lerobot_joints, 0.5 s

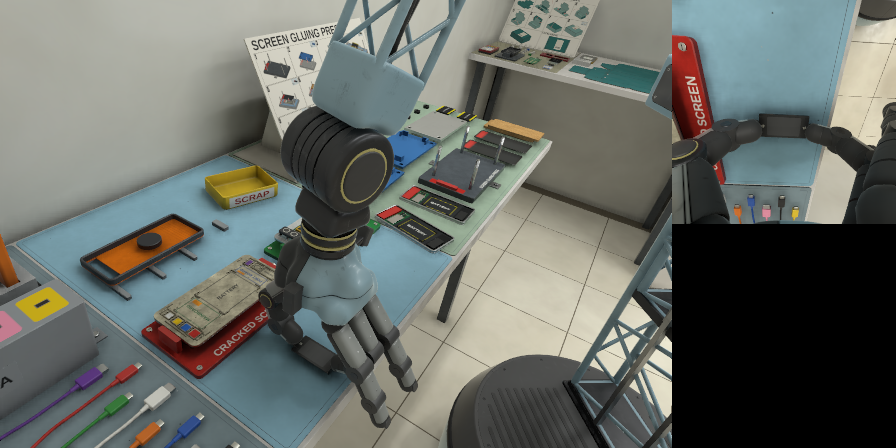R joints -6 57 11 102 -23 23 -108, 691 160 816, 0 0 -100, -78 63 0, 49, tips 0 -37 160, 30 117 163, 0 35 161, -30 114 166. Torso joints 624. Camera 740 554 1285, -12 -82 -56, -99 7 10
{"j1.pos": -6.0, "j2.pos": 57.0, "j3.pos": 10.7, "j4.pos": 101.8, "j5.pos": -23.2, "j6.pos": 23.3, "j7.pos": -107.6, "grip.pos": 32, "thumb_x.pos": 0.0, "thumb_y.pos": -37.3, "thumb_z.pos": 159.7, "index_x.pos": 30.3, "index_y.pos": 117.3, "index_z.pos": 163.2, "middle_x.pos": 0.0, "middle_y.pos": 34.5, "middle_z.pos": 160.7, "ring_x.pos": -30.3, "ring_y.pos": 113.7, "ring_z.pos": 165.5, "t1.pos": 624.3}

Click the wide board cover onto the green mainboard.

{"j1.pos": -5.8, "j2.pos": 56.2, "j3.pos": 10.9, "j4.pos": 102.2, "j5.pos": -23.1, "j6.pos": 23.8, "j7.pos": -107.6, "grip.pos": 22, "thumb_x.pos": 0.0, "thumb_y.pos": -36.0, "thumb_z.pos": 159.5, "index_x.pos": 30.3, "index_y.pos": 112.2, "index_z.pos": 166.4, "middle_x.pos": 0.0, "middle_y.pos": 31.6, "middle_z.pos": 160.3, "ring_x.pos": -30.3, "ring_y.pos": 110.6, "ring_z.pos": 167.8, "t1.pos": 624.4}
